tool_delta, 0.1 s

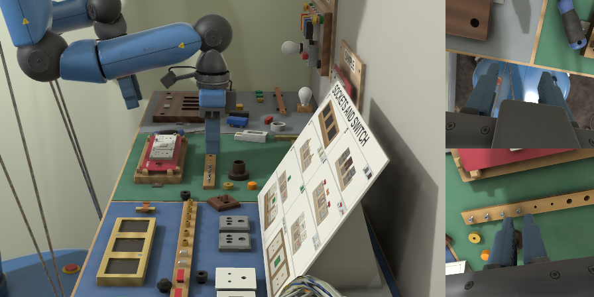R -17 453 1284, 0 100 0, 0 0 100, 14. L -207 435 1558, 26 97 0, 0 0 -100, 54. Base. Camera 510, 0 34 94, 100 -1 0

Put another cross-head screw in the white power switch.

R500500504500500500500 L500500500 B500500500
